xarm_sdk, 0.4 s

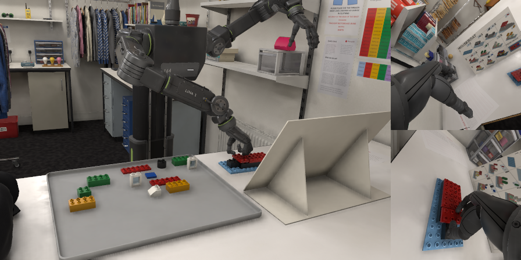R 532 -10 41, -2 -2 -100, 65 76 -3, 13, tips 14 21 91, 14 56 91, 5 36 62, -8 34 56, -18 33 50. L 499 299 424, 0 0 -100, -100 0 0, 81, tips 13 10 103, 18 -89 104, 3 -89 105, -11 -90 102, -24 -88 86. Base. Camera 1326 -808 471, -76 58 -29, 59 81 5
right.set_servo_cartesian([531.7, -9.8, 40.9, -178.4, -0.3, 139.4])
right.set_gripper_position(133)
right.move_thumb(13.7, 20.9, 90.7)
right.move_index(14.4, 55.9, 91.5)
right.move_middle(5.4, 36.3, 62.4)
right.move_ring(-8.4, 33.8, 55.5)
right.move_little(-18.0, 32.9, 49.9)
left.set_servo_cartesian([498.7, 299.1, 424.1, -180.0, -0.1, -89.9])
left.set_gripper_position(850)
left.move_thumb(12.6, 10.3, 103.3)
left.move_index(17.8, -89.0, 104.3)
left.move_middle(3.3, -89.5, 105.3)
left.move_ring(-10.6, -90.1, 102.1)
left.move_little(-23.7, -87.9, 85.8)
base.move(0.0, 0.0, 0.0)

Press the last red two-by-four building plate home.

right.set_servo_cartesian([535.4, -9.8, 43.1, -179.6, 0.2, 84.5])
right.set_gripper_position(97)
right.move_thumb(14.2, 22.6, 90.6)
right.move_index(14.8, 54.2, 90.9)
right.move_middle(4.4, 36.3, 62.4)
right.move_ring(-8.5, 34.0, 55.1)
right.move_little(-17.8, 32.9, 50.1)
left.set_servo_cartesian([499.0, 299.2, 423.9, -180.0, -0.1, -89.9])
